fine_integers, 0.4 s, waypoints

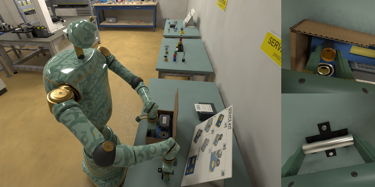R 547 -283 26, 1 1 -100, 1 100 1, 100. L 458 -76 60, 9 0 -100, 2 100 0, 29. Base. Camera 503 -679 853, -15 77 -62, 99 17 -4
54732,-28346,2597,228,31324,143,9967,45804,-7607,6010,283,30500,-13,2903,0,0,0

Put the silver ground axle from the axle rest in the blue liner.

54683,-28377,2298,265,31335,108,8948,46231,-7738,5410,289,31364,-44,19,-1,1,-3
